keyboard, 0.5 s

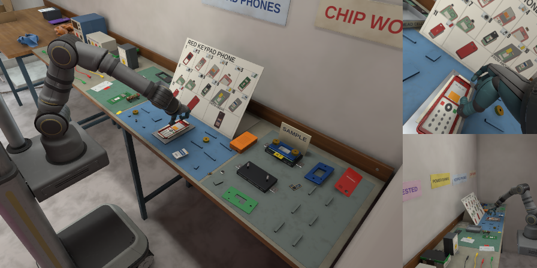R -82 660 890, -14 98 16, 74 -1 67, 28, tips 13 11 91, 13 67 92, 6 37 62. Base. Camera 704, 1 63 78, 100 -1 0

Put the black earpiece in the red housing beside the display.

> d38 r16 s77 k2 e7 l2 x10 index 0 -5 0 middle -1 0 1
